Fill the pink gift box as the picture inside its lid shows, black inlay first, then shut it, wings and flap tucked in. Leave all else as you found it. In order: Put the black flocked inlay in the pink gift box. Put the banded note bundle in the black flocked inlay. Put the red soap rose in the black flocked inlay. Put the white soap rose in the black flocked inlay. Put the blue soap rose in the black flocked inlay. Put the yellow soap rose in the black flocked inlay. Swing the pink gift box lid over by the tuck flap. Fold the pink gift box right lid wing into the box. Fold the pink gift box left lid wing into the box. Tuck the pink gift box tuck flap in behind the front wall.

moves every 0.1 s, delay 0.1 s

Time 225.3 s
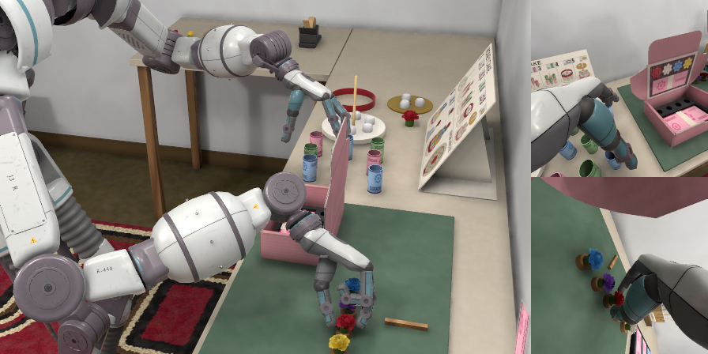C530 R537714490497580440599493485017t522532653i523586655m508554591e408686483 L532687630501591458406516531119t521514652i530370654m506370654e427670740

hold
Rt500503499
hold
hold
R499490500t500501500
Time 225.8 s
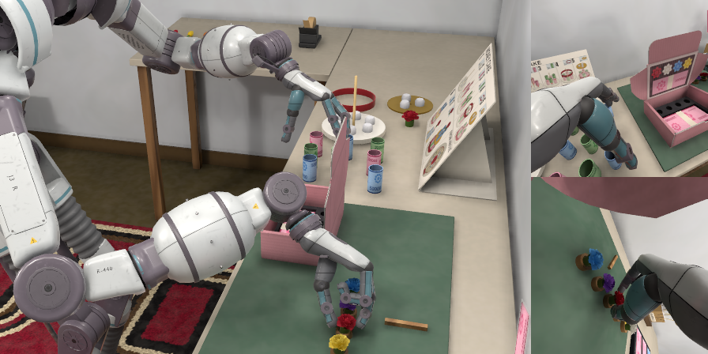C530 R537714490497580440599493485016t522533653i523586655m508554589e408686483 L532687630501591458406516531119t521514652i530370654m506370654e427670740

R496479501
R487470505500498500500
R476469509500496500500t500502500i500498500
R473476514500490500500e479493480
R475485517500484500500
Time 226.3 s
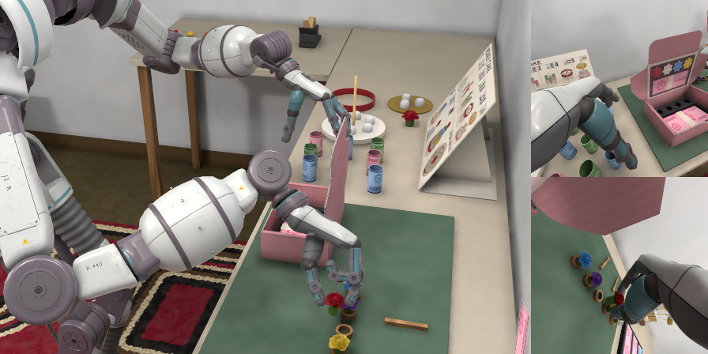C530 R529700494502580440599492493016t521533653i523585655m508554589e403684477 L532687630501591458406516531119t521514652i530370654m506370654e427670740

R478491519500481500500i500497499
R481493520500481499500
R483494522500481499500
R485495523500481500500
R487495524500481500500
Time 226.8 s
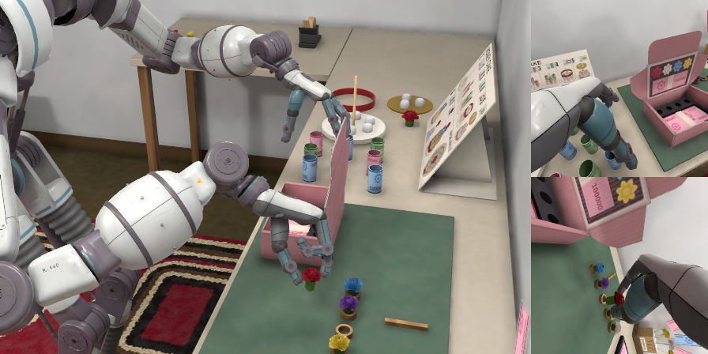C530 R520696506524579444596491528016t521533654i523585655m508554589e390678467 L532687630501591458406516531119t521514652i530370654m506370654e427670740

R489495524500481500500
R490495525500481499500
R491495525500481499500e492481482
R493496526501480500500e496481483
R495496526501480500500e499482486
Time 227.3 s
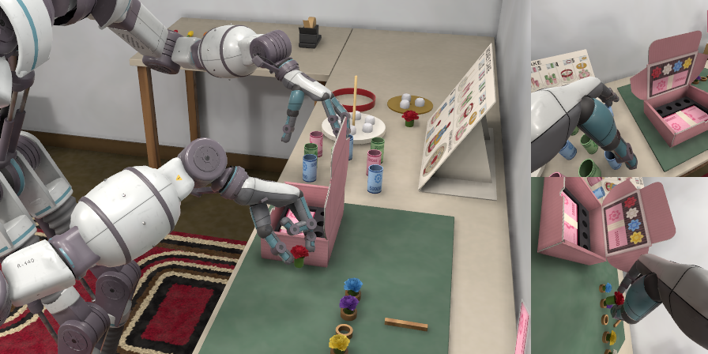C530 R515693520543578455580491559016t521533654i523584655m508554589e385669458 L532687630501591458406516531119t521514652i530370654m506370654e427670740

R496497527500481500500e502484488
R498497528500481499500
R499497528501480499500
R500498528501480500500
R501498528500480500500
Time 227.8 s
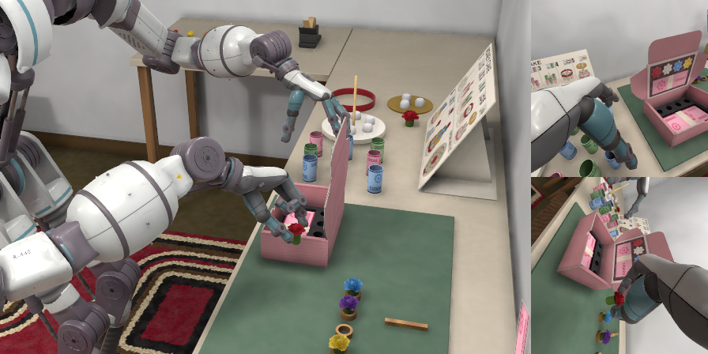C530 R515691536557578472554490584016t521533654i523584655m508554589e388662453 L532687630501591458406516531119t521514652i530370654m506370654e427670740

R503498529500480500500
R504498530501481500500
R505498530501481500500
R506499530500480499500
R507499530500480499500
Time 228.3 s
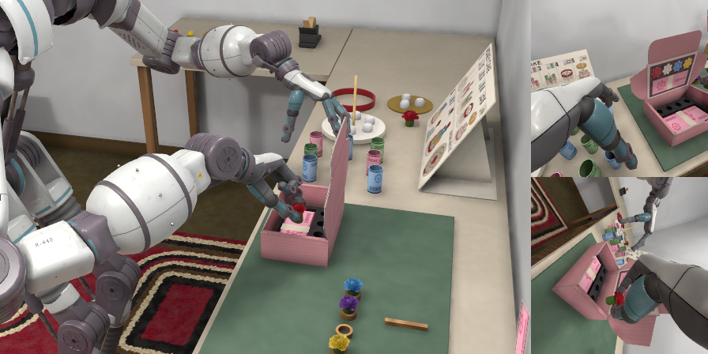C530 R517690552564577494521491597016t521533654i523584655m508554589e400655451 L532687630501591458406516531119t521514652i530370654m506370654e427670740

R509500530500480500500
R510499531500480500500
R512500532500481500500
R513500532500481500500
R514501531500481500500
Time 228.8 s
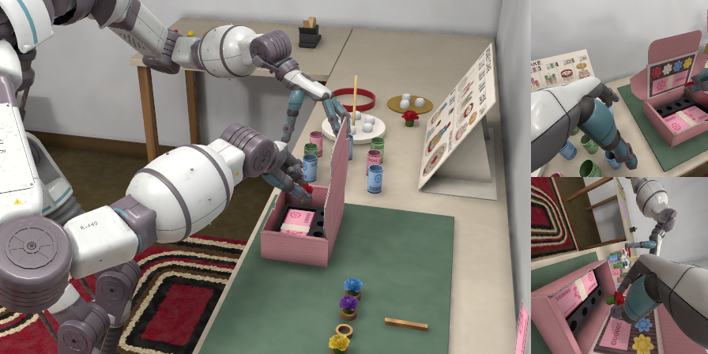C530 R522690568563576514489492599016t521533654i523584655m508554589e414651454 L532687630501591458406516531119t521514652i530370654m506370654e427670740

R515502530500481500500
R515508527500483500500
R515514522500487500500
R513521513500493500500
R510525504
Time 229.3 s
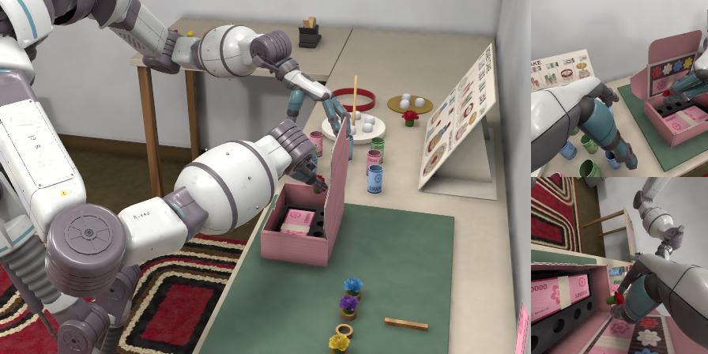C530 R530694583557576532460491591016t521533654i523584655m508554589e432654465 L532687630501591458406516531119t521514652i530370654m506370654e427670740

R508525500
R507522500
R504513500
R501504500
hold
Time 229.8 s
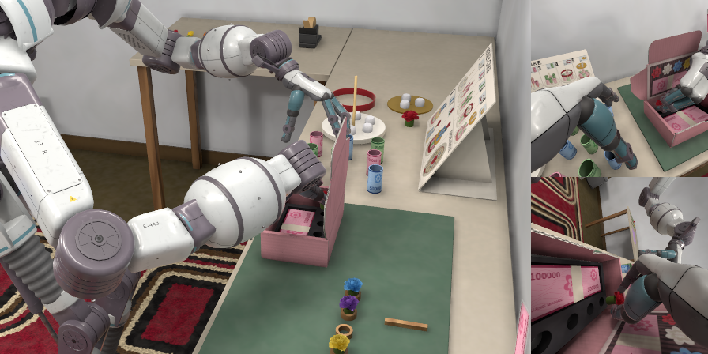C530 R533705584556576532459491591016t521533654i523584655m508554589e433659470 L532687630501591458406516531119t521514652i530370654m506370654e427670740

hold
hold
hold
hold
R501504500502502499500
R501509499504504499500
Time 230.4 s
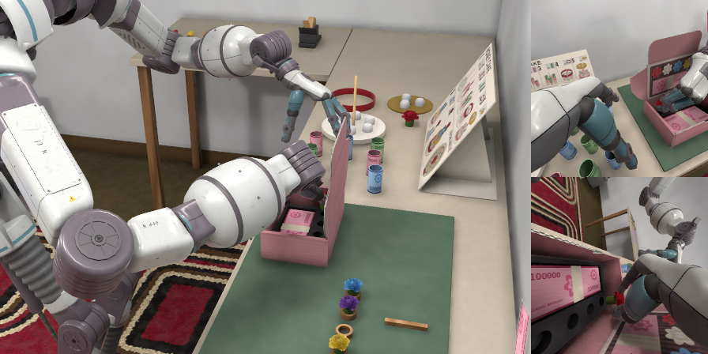C530 R534705584557576532460491591016t521533654i523584655m508554589e433659470 L532687630501591458406516531119t521514652i530370654m506370654e427670740

R500510499504503500500
R501508499
R501508499501501499500
R501508500e498502500
R500507500
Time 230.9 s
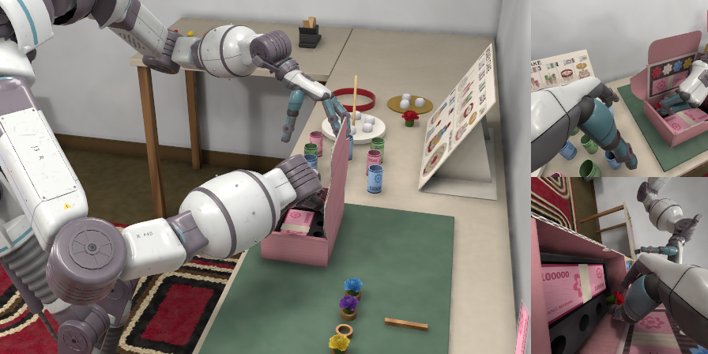C530 R534710583559574533464487592016t521533654i523584655m508554589e429663471 L532687630501591458406516531119t521514652i530370654m506370654e427670740

R500506499
R500504499
hold
hold
Rt500501500i500499500
Rt500499500i500500501
